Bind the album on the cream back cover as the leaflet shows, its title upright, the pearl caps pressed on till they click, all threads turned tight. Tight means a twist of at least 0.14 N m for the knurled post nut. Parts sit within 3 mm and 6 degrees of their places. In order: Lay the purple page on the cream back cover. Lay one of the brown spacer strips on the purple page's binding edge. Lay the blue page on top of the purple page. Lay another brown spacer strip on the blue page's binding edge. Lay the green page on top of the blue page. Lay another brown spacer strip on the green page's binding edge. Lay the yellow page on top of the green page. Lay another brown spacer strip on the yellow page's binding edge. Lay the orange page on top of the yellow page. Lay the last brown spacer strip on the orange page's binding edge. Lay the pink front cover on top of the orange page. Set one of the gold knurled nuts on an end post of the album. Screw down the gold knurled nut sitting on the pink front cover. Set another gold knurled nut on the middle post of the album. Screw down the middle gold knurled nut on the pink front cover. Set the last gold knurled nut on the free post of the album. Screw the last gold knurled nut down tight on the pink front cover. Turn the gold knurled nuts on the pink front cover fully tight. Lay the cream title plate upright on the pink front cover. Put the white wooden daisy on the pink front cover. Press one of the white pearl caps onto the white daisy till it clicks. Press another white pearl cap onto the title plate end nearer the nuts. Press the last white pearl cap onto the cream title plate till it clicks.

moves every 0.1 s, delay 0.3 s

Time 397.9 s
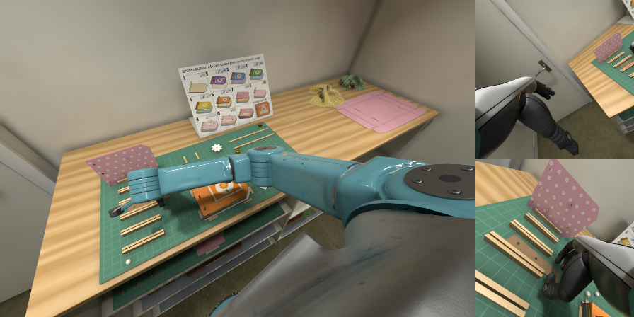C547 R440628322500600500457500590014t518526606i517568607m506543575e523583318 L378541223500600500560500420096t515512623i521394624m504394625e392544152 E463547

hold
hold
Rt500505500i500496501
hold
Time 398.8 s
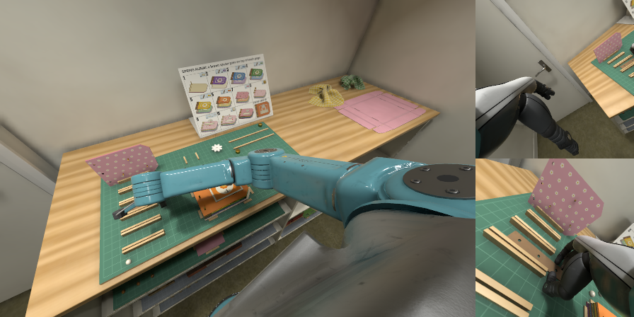C547 R440631323500600500457500591009t518530606i517566608m506543574e523584318 L378541223500600500560500420096t515512623i521394624m504394625e392544152 E463547

Rt500505498i501494498m500500497
R500499499i501493498m500500497
R500495499t500506498m500500497
R500490500t500507497i501492497m500500497e499494505
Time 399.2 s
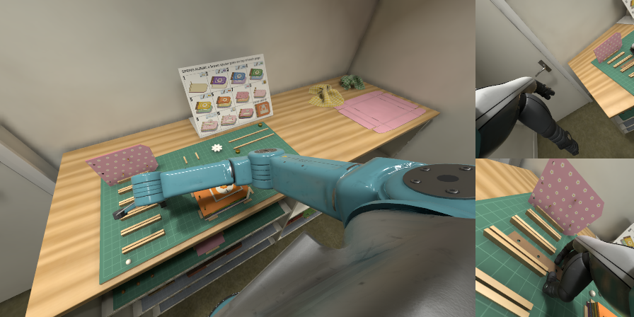C547 R440631322500600500457500590009t517530606i518565607m506543572e523584318 L378541223500600500560500420096t515512623i521394624m504394625e392544152 E463547

R500486500t501508497i502491497m500500497
R501484501t501509496i502491496m500500497
R501481500500499500500
R504481501500492500500t501510496i501490495m500500497
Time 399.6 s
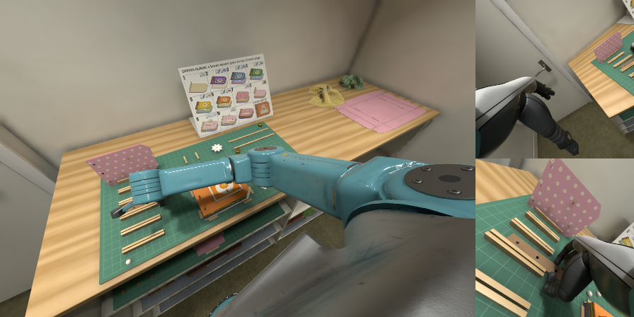C547 R441628322500600500457500590009t517529606i518564608m506543568e523583318 L378541223500600500560500420096t515512623i521394624m504394625e392544152 E463547

R511483502500480500500
R518488504499471500500
R520493504499467501500m500501499e543488521
R519496503499466501500e542486518
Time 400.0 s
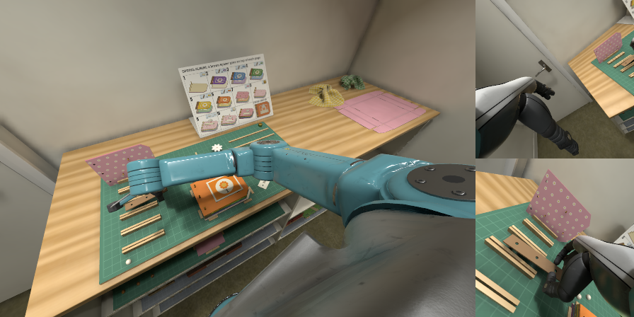C547 R442621323500600500450500586009t518529607i518564608m506543565e524580321 L378541223500600500560500420096t515512623i521394624m504394625e393544152 E463547

R519498503499466500500e539486515
R519500503498466500500e535486512
R519501504498466500500
R519500504498465500500
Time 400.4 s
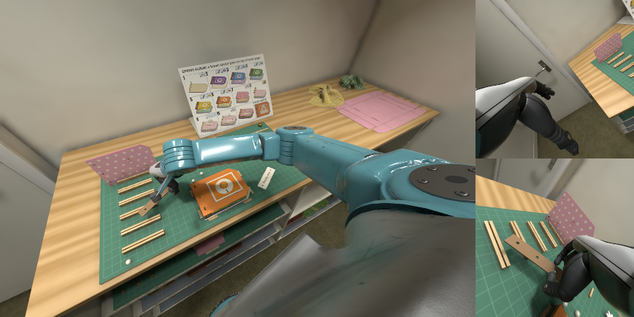C547 R450618324499600499415500553010t518529607i518564608m506544563e540576329 L378541223500600500560500420096t515512623i521394624m504394625e392544152 E463547

R519500503498465500500
R519500504498466501500
R520501505498467501500
R519501504499471500500
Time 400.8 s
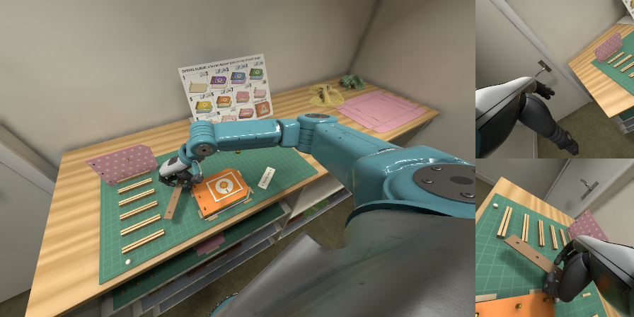C547 R458618325501600497400501505010t518529607i518564608m506544563e553569334 L378541223500600500560500420096t515512623i521394624m504394625e392544152 E463547

R517500503499476499500
R512500502499484499500
R505500501499492500500
R501501500500498500500
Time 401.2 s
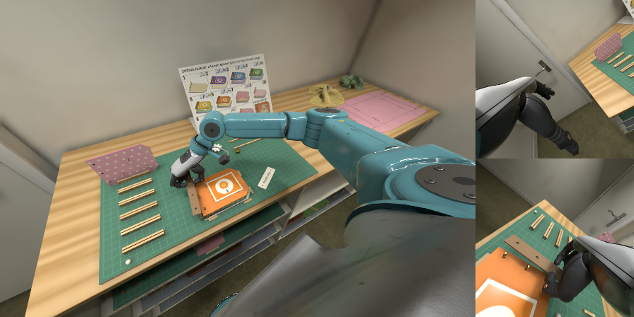C547 R467618326502600496408500461010t518529607i518564608m506544563e558566334 L378541223500600500560500420096t515512623i521394624m504394625e392544152 E463547

hold
hold
R500500500
hold
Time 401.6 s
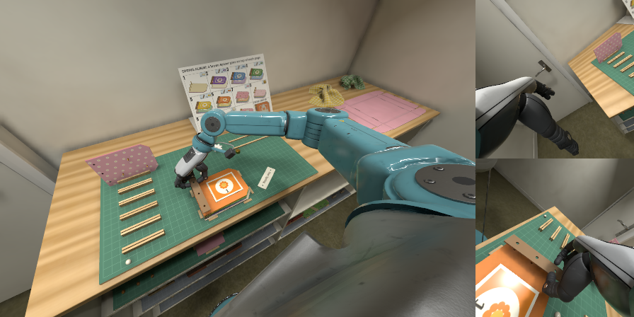C547 R469618327502600495413500451010t518529607i518564608m506544563e558566335 L378541223500600500560500420096t515512623i521394624m504394625e392544152 E463547

hold
R500502500498500499500
R500504501497501498500
R500506501496501497500
R500506501496501497500
R500506500
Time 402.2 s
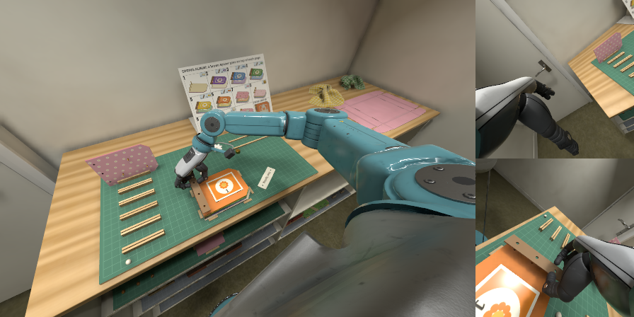C547 R469618327503600494412500452010t518529607i518564608m506544563e557567335 L378541223500600500560500420096t515512623i521394624m504394625e392544152 E463547

R500506500
R500508500
R500509500
R500506500
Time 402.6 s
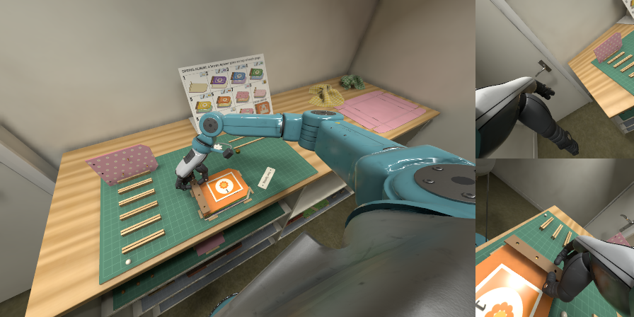C547 R469621327506599489412500453010t518529607i518564608m506544563e556568334 L378541223500600500560500420096t515512623i521394624m504394625e392544152 E463547

hold
hold
Rt499508497i501493497
Rt500503499i501497499
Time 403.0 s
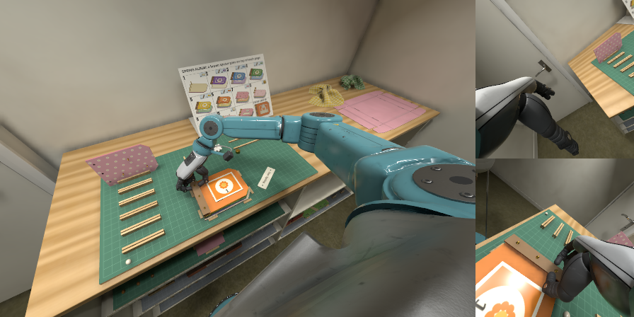C547 R469623327506599490412500453010t518529607i518564608m506544563e555569334 L378541223500600500560500420096t515512623i521394624m504394625e392544152 E463547

R500500500t500499500i500501500
Rt500498500
Rt500497500i500503500
Rt500499500m500499504
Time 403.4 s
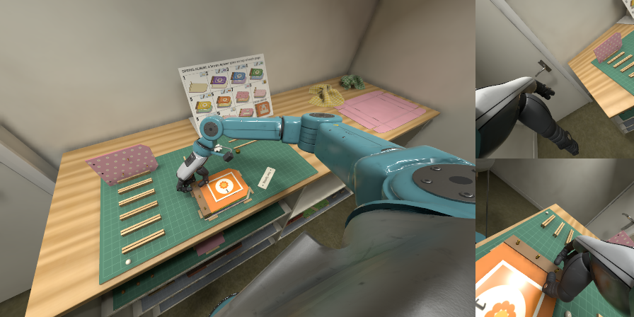C547 R469624327506599490412500453010t518529607i518564608m506544563e555569334 L378541223500600500560500420096t515512623i521394624m504394625e392544152 E463547

R500499500m500500506
R500497500m500500506
R500495500m500500506
R500491500m500500505
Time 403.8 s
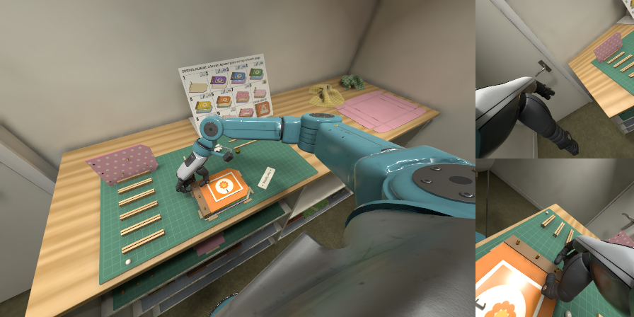C547 R469624327506599490412500453013t518527607i518566608m506544566e555569334 L378541223500600500560500420096t515512623i521394624m504394625e392544152 E463547

R500487500
R500483501
R500483500m500500501
R500489500
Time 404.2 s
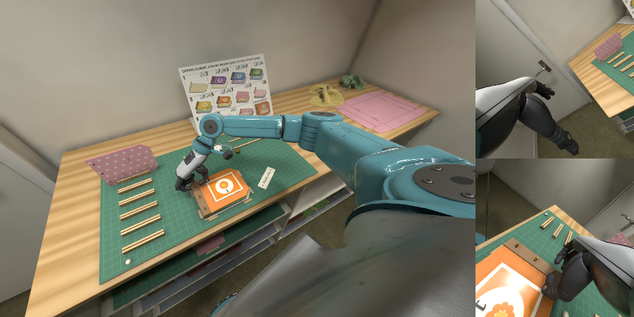C547 R469621327506599490412500453013t518527607i518567608m506544573e556568334 L378541223500600500560500420096t515512623i521394624m504394625e392544152 E463547

hold
hold
hold
hold
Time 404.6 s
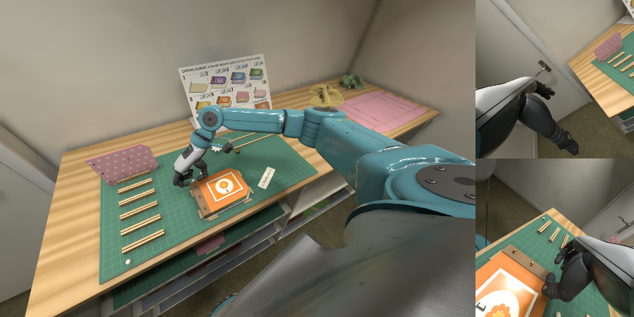C547 R469615327506599490412501453013t518527607i518567608m506544574e556566335 L378541223500600500560500420096t515512623i521394624m504394625e392544152 E463547

Re499496500 L500499500
R499501500 L500495500
Re498493497 L501490499e501491500
R500502499e498491495 L501486499e501487500
Re498489493 L500483499e502482498
R501501500e498490493 L500484500e503481497
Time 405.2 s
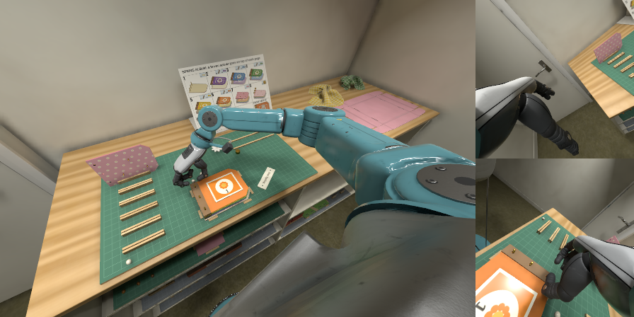C547 R469616327506599490412501453013t518527607i518567608m506544574e556565335 L378541223500600500560500420096t515512623i521394624m504394625e392543152 E463547

Re498490494 L499484501e502481497
R500500500e498491495 L499486501e502483497
Re498493496 L500490501e502488498
L500495500
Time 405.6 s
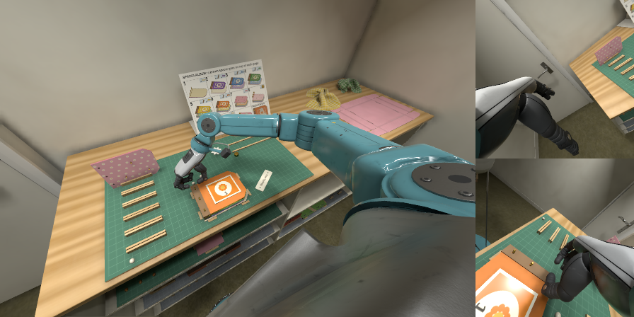C547 R467623329506599489412500453013t518527607i518567608m506544574e553568335 L377541225500600500560500420096t515512623i521394624m504394625e392543153 E463547

hold
hold
hold
hold
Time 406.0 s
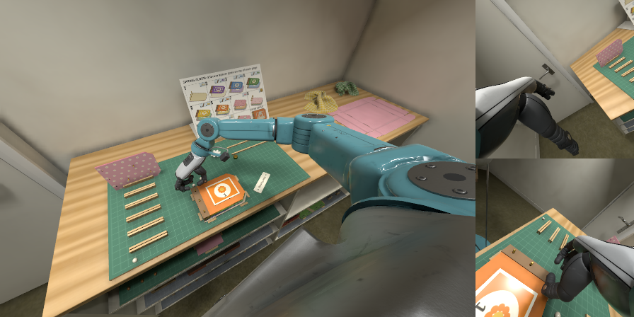C547 R466628331506599489412500453013t518527607i518567608m506544574e551570334 L376542226500600500560500420096t515512623i521394624m504394625e391542154 E463547

L500500500
Re500505498
Re500513494
R500500499e499518491
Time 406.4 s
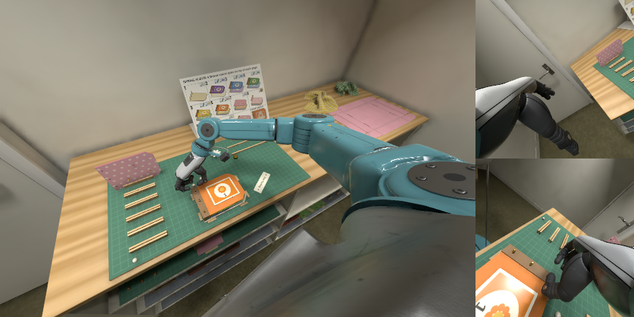C547 R466628331506599490412500453013t518527607i518567608m506544574e552570334 L376541226500600500560500420096t515512623i521394624m504394625e391542154 E463547

Re498520490
Re497520489
Re496520488
Re495517489
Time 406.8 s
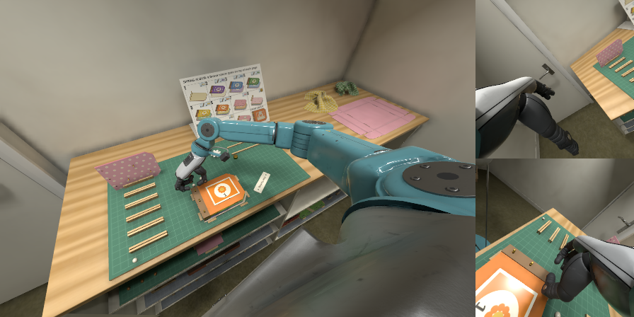C547 R466628330506599489412500453013t518527607i518567608m506544574e551575332 L375542226500600500560500420096t515512623i521394624m504394625e391542154 E463547

hold
hold
hold
Rt499500499i499500500
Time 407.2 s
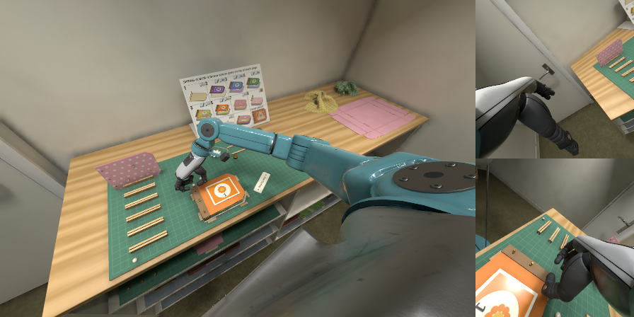C547 R466628330506599489412500453013t518527607i518567608m506544574e550583327 L375542226500600500560500420096t515512623i521394624m504394625e391542154 E463547

Rt500499501i499502503m500500501
Rt500491510i499511512m500501514
Rt500478518i499525517m498518538
Rt499468514i502533511m498549546
Rt500470505i505522503m499558532
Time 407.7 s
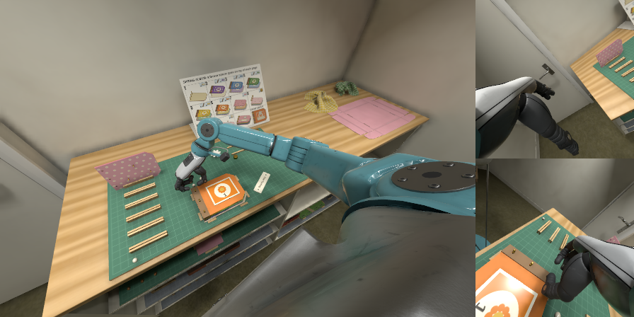C547 R466628330506599490412500453015t518526608i517569611m506543575e550583327 L375542226500600500560500420096t515512623i521394624m504394625e391542154 E463547

Rt498483499i505509499m500538511
Rt498493499i503504499m500519501
Rm500508499
Rm500505500
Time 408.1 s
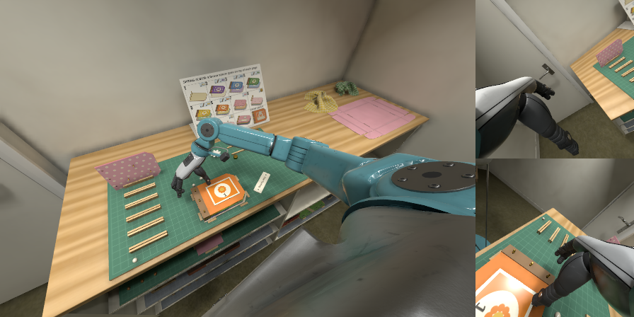C547 R466628330506599490412500453092t517492624i520602625m504594626e550583327 L375542226500600500560500420096t515512623i521394624m504394625e391542154 E463547

hold
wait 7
R500500501499501500500t500502501i500498501m500499500
R496498505496505501500t500511501i500490501m500494500
R491496509492510502500t500516501i500485501m500488500
